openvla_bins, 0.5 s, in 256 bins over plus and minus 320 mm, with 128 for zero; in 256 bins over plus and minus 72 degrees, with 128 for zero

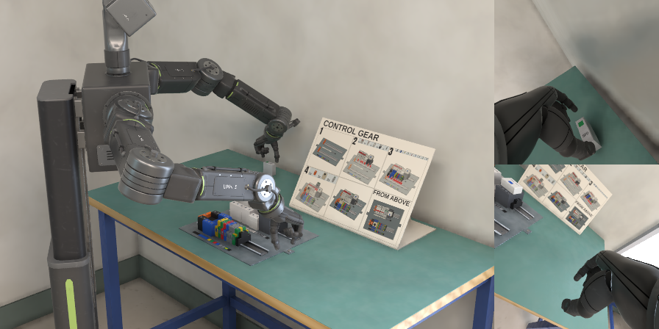R 92 189 1825, 0 93 36, 83 -21 53, 21, tips 12 16 104, 12 62 105, 5 37 62, -9 34 56, -18 33 50. L 79 -26 2649, 15 86 48, 68 26 -69, 37, tips 12 -5 104, 13 -73 105, 5 -36 62, -8 -34 56, -18 -32 50. Base. Camera 973, -1 -94 -35

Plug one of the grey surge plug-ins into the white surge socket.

128 128 128 128 128 128 66 128 128 128 128 128 128 128 128 128 128 128 128 128 128 128 128 128 127 128 128 128 115 128 128 128 128 128 128 128 128 128 128 128 128 128 128 128 128 128 128
